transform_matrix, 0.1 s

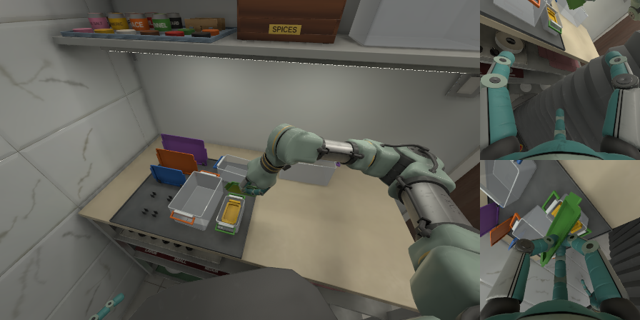R 460 -98 186, 25 33 -91, -96 24 -18, 0, tips 0 -10 146, 6 3 146, -4 4 146. L 182 218 112, 52 -79 -32, -9 -43 90, 142, tips 0 82 147, 71 -41 147, -71 -41 147. Base. Camera 106 -14 639, 73 -12 -67, -17 -99 0
right matrix: -0.157 -0.956 0.248 0.460 -0.916 0.235 0.325 -0.098 -0.369 -0.176 -0.912 0.186; gripper: 0.000; thumb: 0.000 -0.010 0.146; index: 0.006 0.003 0.146; middle: -0.004 0.004 0.146
left matrix: 0.849 -0.092 0.520 0.182 0.437 -0.429 -0.790 0.218 0.296 0.898 -0.324 0.112; gripper: 0.142; thumb: 0.000 0.082 0.147; index: 0.071 -0.041 0.147; middle: -0.071 -0.041 0.147
base: 0.000 0.000 0.000

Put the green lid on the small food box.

right matrix: 0.219 -0.935 0.280 0.455 -0.879 -0.065 0.472 -0.101 -0.423 -0.350 -0.836 0.176; gripper: 0.016; thumb: 0.000 0.008 0.135; index: -0.016 -0.009 0.128; middle: 0.018 -0.010 0.128
left matrix: 0.849 -0.092 0.520 0.182 0.438 -0.428 -0.791 0.218 0.295 0.899 -0.323 0.112
